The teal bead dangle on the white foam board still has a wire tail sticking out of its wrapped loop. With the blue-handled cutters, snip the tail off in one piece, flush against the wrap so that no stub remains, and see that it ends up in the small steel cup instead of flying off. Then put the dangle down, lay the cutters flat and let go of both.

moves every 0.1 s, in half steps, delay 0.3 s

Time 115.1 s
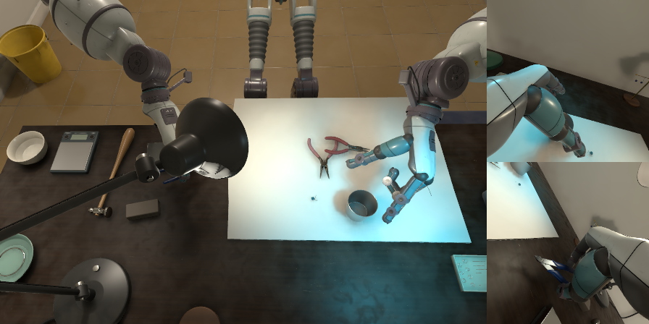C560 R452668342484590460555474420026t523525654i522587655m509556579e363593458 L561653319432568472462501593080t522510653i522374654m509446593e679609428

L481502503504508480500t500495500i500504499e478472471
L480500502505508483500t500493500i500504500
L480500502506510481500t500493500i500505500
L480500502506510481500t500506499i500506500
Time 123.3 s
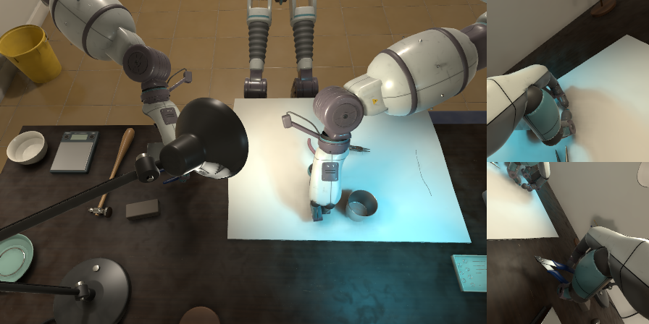C560 R452668342484590460555474420026t522525653i522587655m509556579e363593458 L536683325500600507501493600000t524457632i527427634m508446584e640597392

hold
Lt500498499i500502500
Lm500500496
Lt500498500m500500496
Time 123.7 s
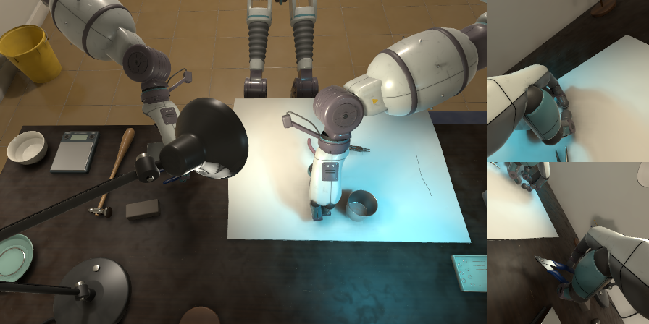C560 R452668342484590460555474420026t522525653i522587655m509556579e363593458 L536683325500600506501494600000t524456632i527428634m509446590e640597392

Li500501500m500500496
Li500501500m500500496
Lt500499500i500502500m500499497
Lt500499500
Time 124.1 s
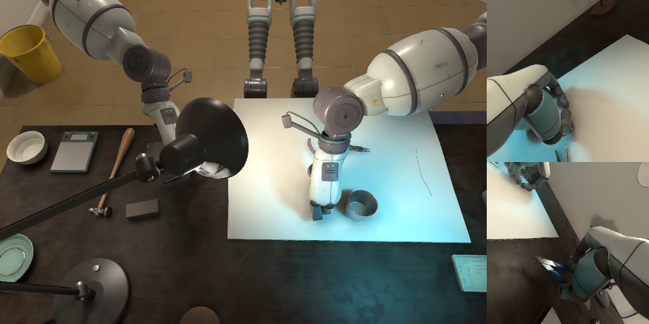C560 R452668342484590460555474420026t522525653i522587655m509556579e363593458 L536683325500600506501494600000t524454632i527430634m509446585e640597392

Lm500499499
L500502500t500498500i500501500
hold
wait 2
Li500501501
